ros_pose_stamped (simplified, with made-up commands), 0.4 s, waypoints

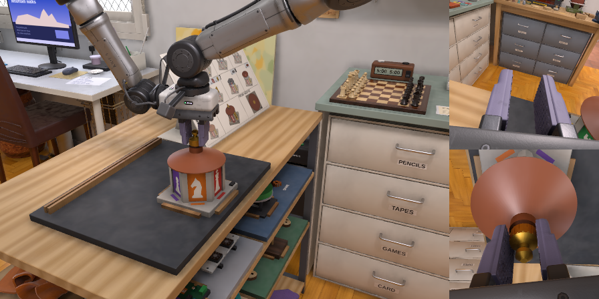R 297 131 164, 1 0 -100, -38 92 0, 26. L 443 228 186, 37 -93 0, -93 -37 0, 26. Base. Camera -287 -407 513, 71 56 -43, 61 -79 -2
right_pose: {position: {x: 0.2968, y: 0.1311, z: 0.1645}, orientation: {x: -0.194, y: 0.981, z: -0.001, w: 0.003}}
right_gripper: {position: 0.0263}
left_pose: {position: {x: 0.4427, y: 0.2280, z: 0.1858}, orientation: {x: 0.585, y: -0.397, z: 0.585, w: 0.398}}
left_gripper: {position: 0.0258}
base: {forward: 0.0000, left: 0.0000, turn_left: 0.000}

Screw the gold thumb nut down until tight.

right_pose: {position: {x: 0.2961, y: 0.1317, z: 0.1640}, orientation: {x: -0.192, y: 0.981, z: -0.001, w: 0.002}}
right_gripper: {position: 0.0212}
left_pose: {position: {x: 0.4420, y: 0.2282, z: 0.1859}, orientation: {x: 0.590, y: -0.394, z: 0.582, w: 0.397}}
base: {forward: -0.0001, left: 0.0002, turn_left: 0.000}
